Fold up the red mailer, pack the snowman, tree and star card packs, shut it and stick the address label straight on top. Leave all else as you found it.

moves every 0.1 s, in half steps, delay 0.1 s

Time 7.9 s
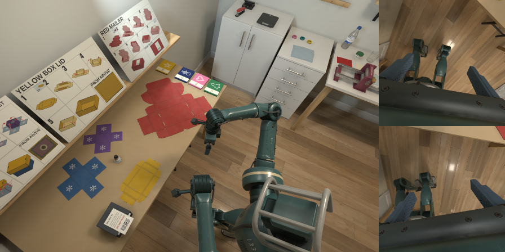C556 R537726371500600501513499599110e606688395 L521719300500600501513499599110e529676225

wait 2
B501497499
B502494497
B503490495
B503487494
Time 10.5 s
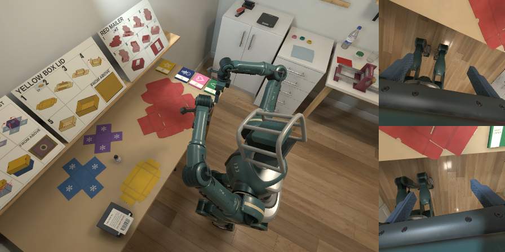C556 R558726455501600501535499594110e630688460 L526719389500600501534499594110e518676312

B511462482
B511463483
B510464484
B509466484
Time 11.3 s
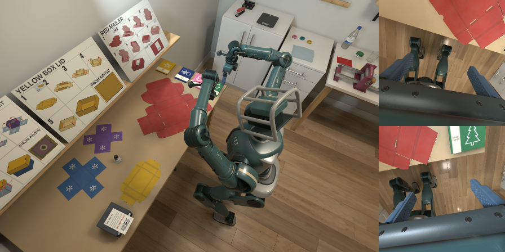C556 R572727489501600500544499590110e645688488 L534719427500600501543499590110e519676351

B506477489
B506479491
B505482492
B504485493
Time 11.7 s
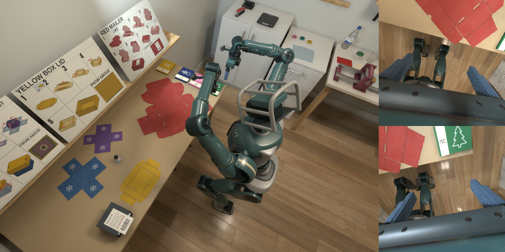C556 R577727500501600500546499589110e650688497 L538719439500600501546499589110e520676364

B503489494
B503492496
B502494498
hold
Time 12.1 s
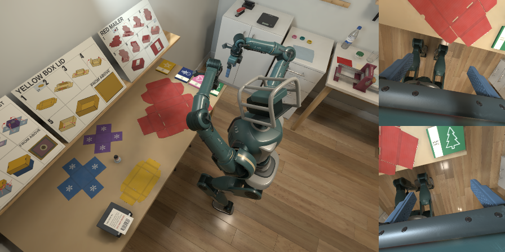C556 R580727505501600500548499588110e654688502 L540719445500600501547499588110e521676372

hold
hold
hold
hold
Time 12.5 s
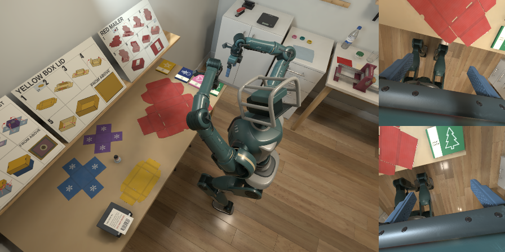C556 R580727505501600501548499588110e654688502 L540719445500600501547499588110e521676372

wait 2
R503502505500502502500
R508504510499506504500
R511506517497508505500e516516504
R512510521497510505500e520520502
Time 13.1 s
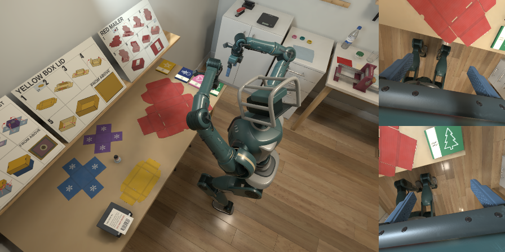C556 R582727507498600499551501586110e656690503 L540719445500600501547499588110e521676372

R515514524494514507500e523528505
R517520526494516509500e527538508
R516524530493516511500e526546510
R514530530492516510500e524552512
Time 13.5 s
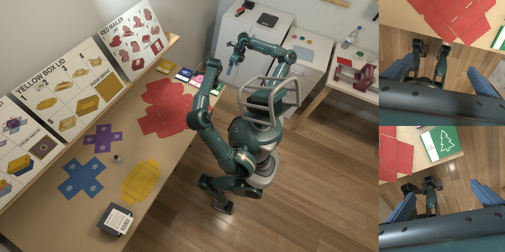C556 R585730512493600496559507581110e660695504 L540719445500600501547499588110e521676372

R510536527490516510500e519558515
R503540523488514510500e514562518
R495546521487514511500e506568520
R486550515488510510500e500570520
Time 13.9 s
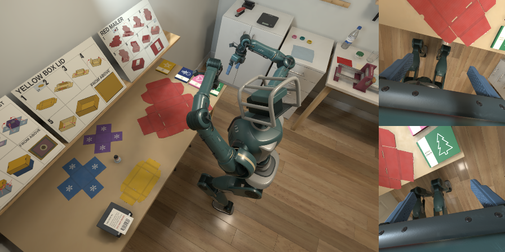C556 R586738517484598489566519572110e664708507 L540719445500600501547499588110e521676372

R474552506488508510500e489570522
R461552499488504508500e476566525
R450548493490500506500e460562530
R441544487493496505500e451560528
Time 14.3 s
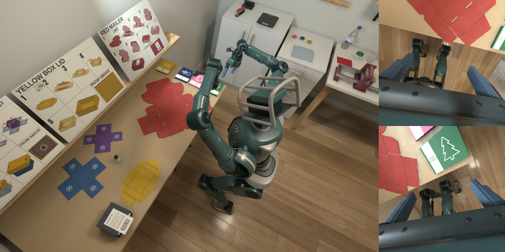C556 R579750518476595480568531567110e660726513 L540719445500600501547499588110e521676372

R435538479495494503500e442550528 Le502498500
R428532472498492502500e437536527
R422522466502490500500e429524525
R422518462506488499500e421514521
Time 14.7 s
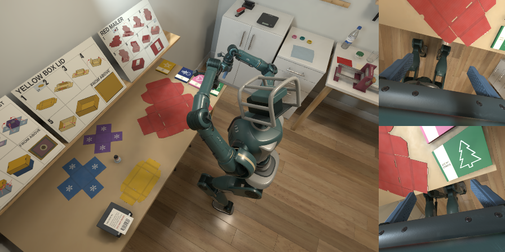C556 R566757514476594477564534569110e650733518 L540719445500600501547499588110e521676372

R427510461511486498500e422504517
R431504462515486499500e423490514
R437498463516488500500e430478509
R442494466519488498500e435474506
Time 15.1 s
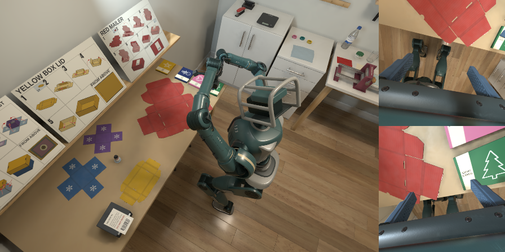C556 R550759506479596482557527577110e633734521 L540719445500600501547499588110e521676372

R447492470521490499500e438468501 Le498498500
R453492473521492499500e443464497
R462488477521492499500e454462496
R469488483519494498500e458468495
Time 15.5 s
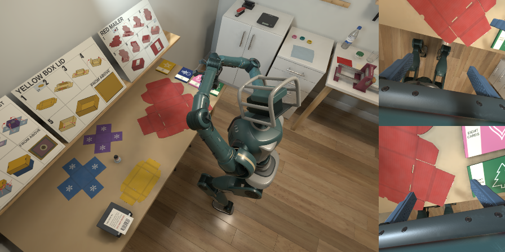C556 R540758499481598495552514584110e619728522 L540719445500600501547499588110e521676372

R474488488518496500500e465468492
R477490491515496499500e475474494
R483492492512496501500e481478494
R489492495510498500500e487480495
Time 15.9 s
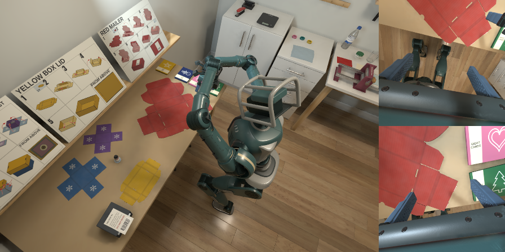C556 R534755497482598506549503587110e611721520 L540719445500600501547499588110e521676372

R495496497
hold
hold
R499508504500506500460 L454522504505502507460
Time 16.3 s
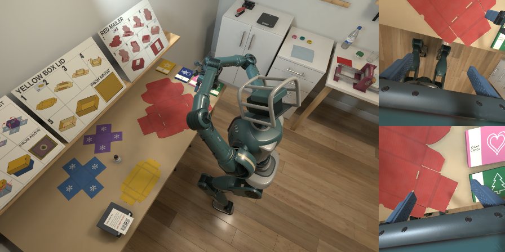C556 R533754496482598510548500588110e609718520 L540719445500600501547499588110e521676372

R499518506502514502460 L408546506509504514460
R497522505502518502460 L386558507511504515460
R497520505502518502460 L390556508511504517460e464528476
R499520506502516500460 L390554508511504517460e468526477
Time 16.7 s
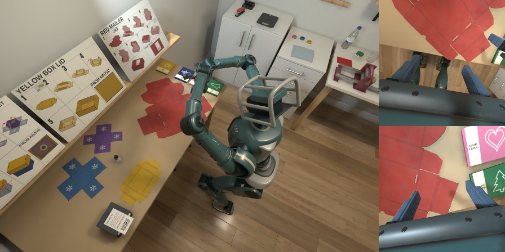C556 R533758497482598513557500582088e609719520 L522728446491599507550498587081e515681369

R499520506500516500460 L390554508511504517460e468528478
R497520505500518502460 L390556508511504517464e469532481
R499520506502518502467 L390556508510506519500
R499520506502516500500 L390554508510506519500
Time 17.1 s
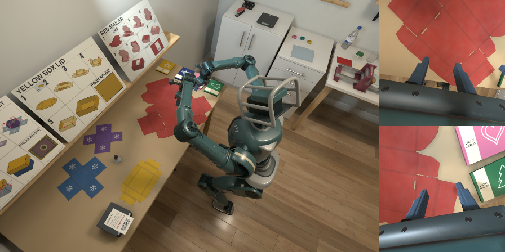C556 R532762498483597515567500575052e609720520 L498740448480597515553498585045e508687364

R497520505502516500500 L390554508513504517500
R499520506502518500500 L388556508513504517500
R499520504502518502500 L390556508511504517500
R499520504500516502500 L390554508511504517500
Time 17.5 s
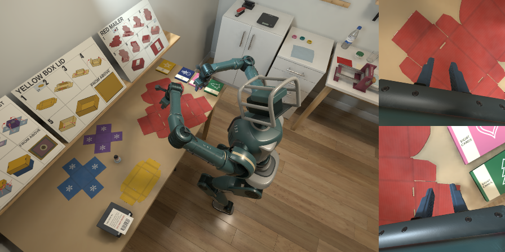C556 R532766500485597519576499565032e608722520 L474751449468592523556499583032e502696362

R497520505500516502500 L390556508513504517500e483540504
R496520507502518500500 L388556508513504517500e484544507
R499520506502518500500 L388554508512504519500
R499520506502516502500 L390556508511504517500
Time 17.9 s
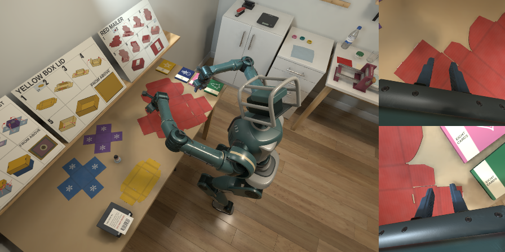C556 R532771501487597521583500555032e607723520 L450763451458585531559499581032e498705362

R499518506502514502500 L398552508511504517500
R499512504500510500500 L435532506
L475510503
hold
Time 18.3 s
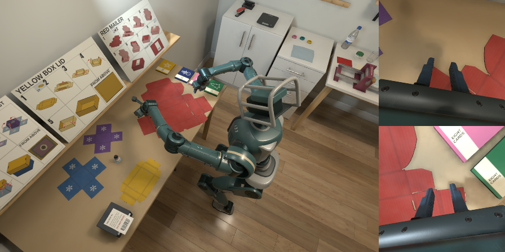C556 R531774502488597523588500548032e606725520 L433772452452579537561500579032e496717366

hold
R503522505 L504520511
R506546510500502500500 L507538522502502500500
R507558514 L508548526500504500500
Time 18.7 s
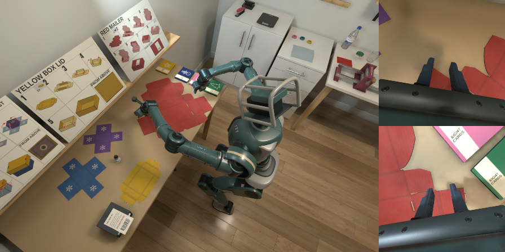C556 R532777502488597523588500548032e606725520 L433774453451579537561500579032e496718367

R506556512500502500500 L505544522
R503546507 L505540513
R502536502 L501534504
R500520500 L500520500
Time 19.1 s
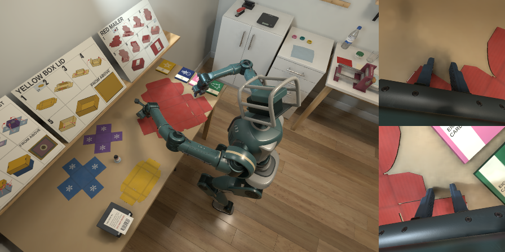C556 R533788504488597523589500546032e608730520 L435783457452579538562500578032e497724372

hold
R500510500500500500500 L500502502
hold
hold
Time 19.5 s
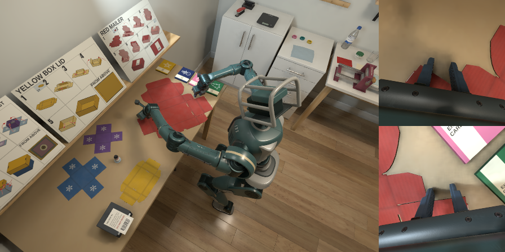C556 R533788504487596523589500546032e608731520 L434785457452579538562500578032e497725372

R497508487 L504502493
R495504476 L509502486
R495504474498496500500 L511502478
R500504484498494498500 L512502476498498498500
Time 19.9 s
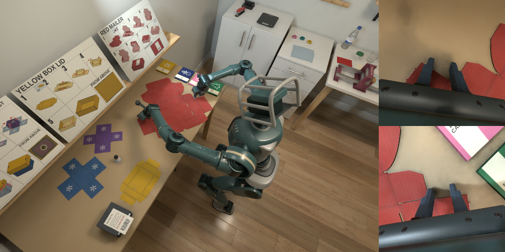C556 R532788502487596523588500547032e607731520 L436785455452579538562500578032e496723368

R502504492498494498500 L514504474497498495500
R504504493500492500500 L516504473495498495500
R504504493500490500500 L520504467495496495500
R506504493498488498500 L522504464495496493500
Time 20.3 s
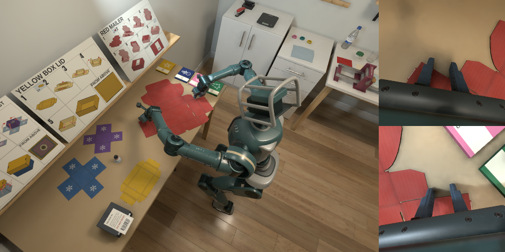C556 R533788501486596523586500550032e607731520 L439784450453580536561500579032e495721364

R506504493498488498500 L528504459495496493500
R506504491498486498500 L531504454494496490500
R506504491498484498500e508492502 L537504447494496490500e497474456
R507504489498482498500 L539504443494496490500
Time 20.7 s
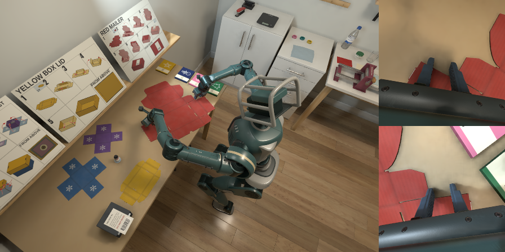C556 R533788500484596522582500558032e608731520 L445785441456584532559500581032e494717357

R507504487498482498500 L544504440492494488500
R507504487498480498500 L549502437492494488500
R505504485498480498500 L551500436492494488500
R506504483500480498500 L551502436492494488500
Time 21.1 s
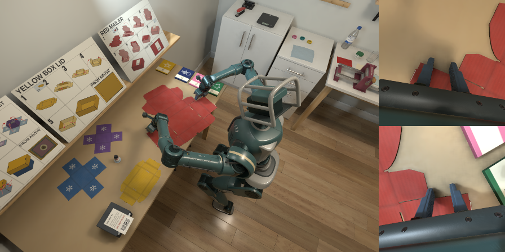C556 R534788498482596519574500568032e610730521 L455785428461588526556500583032e494712346

R504504480500480498500 L553500438492494488500
R504504480498480498500 L552500440492494488500e509484451
R504504480498480498500 L552500444494496490500e510486457
R504504482498482498500 L548500449494496490500e509490459
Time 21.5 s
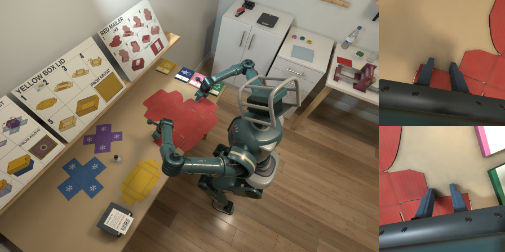C556 R534788495479596517564500577032e611730521 L466786414467592520552500585032e495709335

R502504480498484498500 L545500455494496490500e509490467
R502504482498486498500 L542500458494496490500
R502504482498486498500 L537500465495496493500
R502504484498488498500 L532500468497496493500
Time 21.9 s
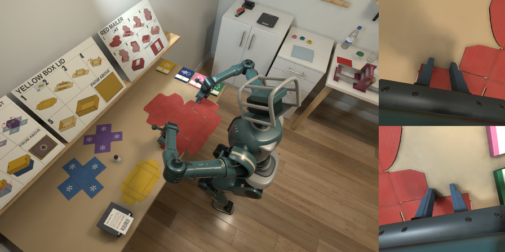C556 R534788493478596515556500583032e611730521 L475786405473595516550500587032e497707327

R502504484498490498500 L528500474497498495500
R501504486498490498500 L524500477497498495500
R501504488498492500500 L520502482497498495500
R502504490498494500500 L518502484
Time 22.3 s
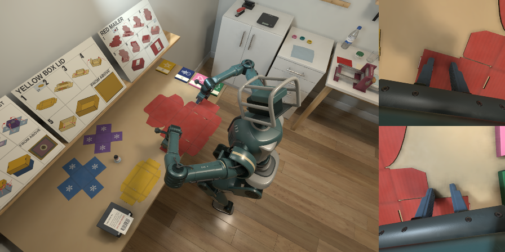C556 R534788490477596513550500587032e611730521 L481786399476596513548500588032e499707322

R502504492 L510500490498500498500e500508490
hold
R501504496500498498500
hold
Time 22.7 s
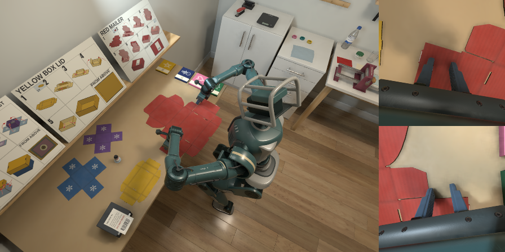C556 R535788489477596513548500588032e611730521 L483786398477597512548500588032e499708320

L496498501500502500500
L477492509500510500500
L457486519500520500500
L449494525500516500500
L455506525
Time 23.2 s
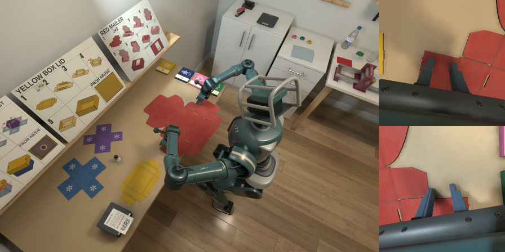C556 R535788489477596513548500588032e611730521 L478784400478597514554500584032e498708321

L476520517500502500500
L492524506
L500518500
hold
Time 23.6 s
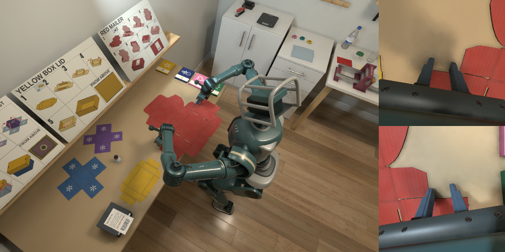C556 R535788489477596513548500588032e611730521 L473787403479597515557500582031e497710325

hold
L508508492
L518506486
L529504480498494500500
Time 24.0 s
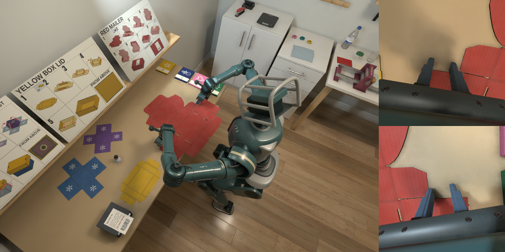C556 R535788489477597512548500588032e611730521 L474787403478596516557499582032e497710323

L534504477497490497500
L533504479497490497500e507492489
L533504481498490500500e507490489
L528504484498492500500
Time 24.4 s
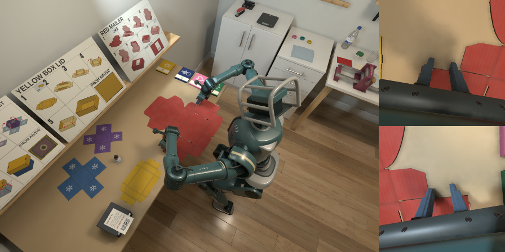C556 R535788489477597512548500588032e611730521 L480787399477596514550500586032e499709320

L522504486498494498500
L512504492498496498500
hold
L502504498
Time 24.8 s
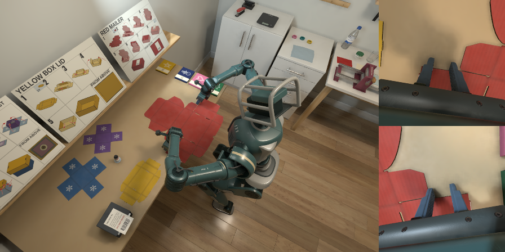C556 R535788489477596512548500588032e611730521 L483787397477596513547500588032e499709319

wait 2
R500494500e500490500 L502494498e500490502
R500478500e500472500 L502478498e500474502
R500458500e500458500 L500458502e500458500
R500448500e500454500 L500448502e500452498
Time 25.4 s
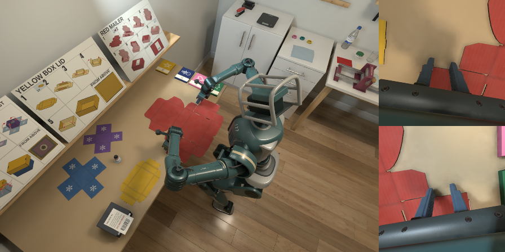C556 R535785489477597512548500588032e611727521 L483784397478597512548500588032e499706319

R500446500e500452500 L498446502e502452498
R500456500e500458500 L498454500e500458498
R500466500e500462500 L500466500e498462502
R500482500e500472500 L500482500e497472503
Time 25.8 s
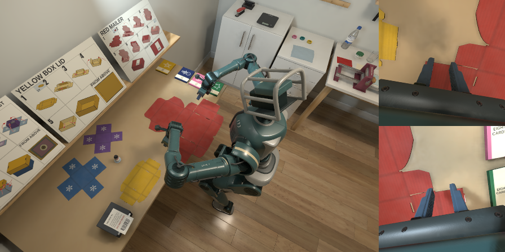C556 R535774489477597512548500588032e611718521 L483773397477597512548500588032e499696319

hold
hold
hold
hold
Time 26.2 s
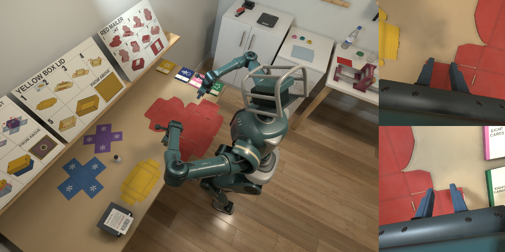C556 R535773489477597512548500588032e611714521 L483772397478597512548500588032e499693319

hold
B495499500
B482497501
B468494501
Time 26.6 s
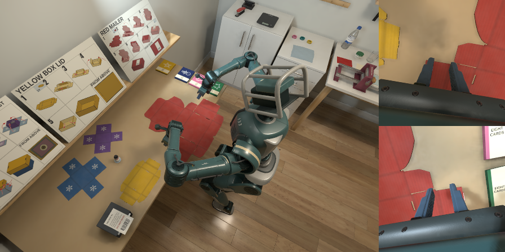C556 R536773489478597512548500588032e611714521 L484772396478597512548500588032e499693319

B461492501
B467493501
B482497501
hold
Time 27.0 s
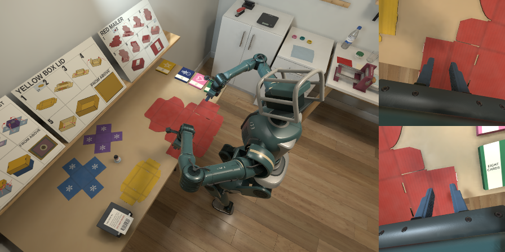C556 R550773484477596512547500588032e626714516 L499771391477597512547500588032e515693314

R496502501
hold
hold
hold
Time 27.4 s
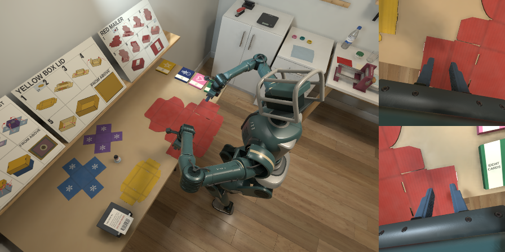C556 R549773484477597512547500588032e625714516 L498772391477597512547500588032e514693314

L500500500
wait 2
R501504449500500500540 L485494503504478484513
R502508398498500498540 L468488505509456471500
R504510374498500498540 L461486508510446463500
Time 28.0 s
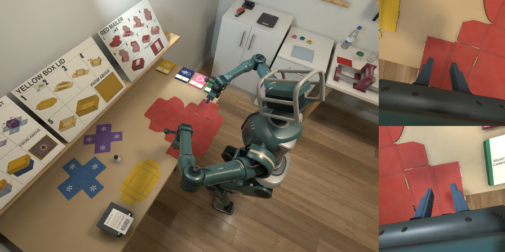C556 R550773477477597512547500588039e623714515 L496770392483598512537495593039e514693314

R505510376498500498540 L461488508510446463500
R505510378498500498540 L463486508510446465500
R503510378498500498538 L464486506510446465500
R505510376498500498500 L461484508510446465500
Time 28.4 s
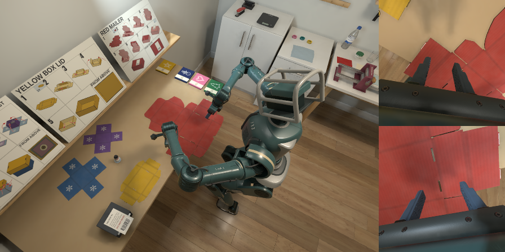C556 R551776447480597511548500588080e599717506 L487767394506598518490482598045e512697316

R505510378498500498500e402506425 L461486508510446463500
R505518388497500497500 L463486508512446466500
R503532406 L463486508510446465500
R503546443 L465486511510446463500
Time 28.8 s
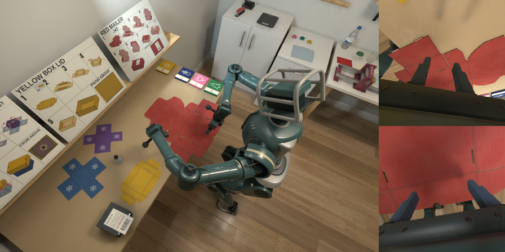C556 R552779426482598510548500588100e584718494 L479764395520593530453482586045e511699318

R500552480500500502500 L466486513511448461500
R500546498504500509500 L470488514510452457500
R498536502508500518500 L476490515510456455500
R497532503513498523500 L482490516511458451500
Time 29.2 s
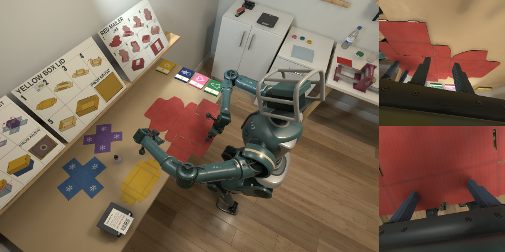C556 R552788421477597512548500588100e579724487 L472761398533582546421497562045e509704321

R495530503515500526500 L484490517513462450500
R493530505514500528500 L487492522514464448500
R491530504514500528500 L491494523514466446500
R490528506514500528500 L495496523515470444500
